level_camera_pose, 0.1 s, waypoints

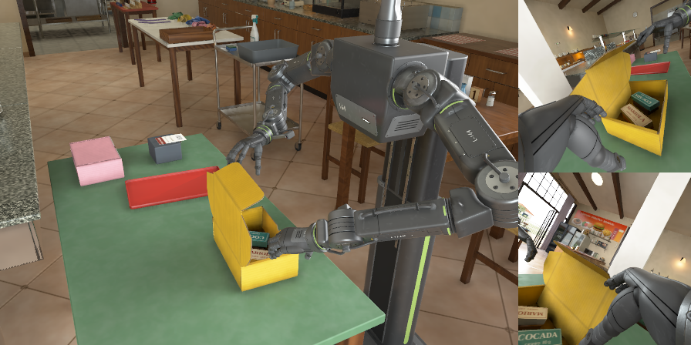R -39 582 1151, -19 79 -58, -64 -55 -54, 81, tips 13 -11 103, 18 87 105, 3 90 105, -11 90 102, -24 89 85. L 74 644 838, -4 90 42, 95 16 -26, 65, tips 12 -1 105, 18 -78 106, 3 -79 106, -10 -79 102, -23 -78 91. Base. Camera 796, 0 46 89, 100 0 0
R490646538481579442436445446081t500500500i500500500m500500500r500500500l500500500 L519661459496590542595516474065t500500500i500500500m500500500r500500500l500500500 B500500500

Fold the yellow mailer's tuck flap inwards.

R484647545491571430414459469080i500502499l500499500 L516657454486583554599510510071t500503500i500497500m500497500r500497500l500496498
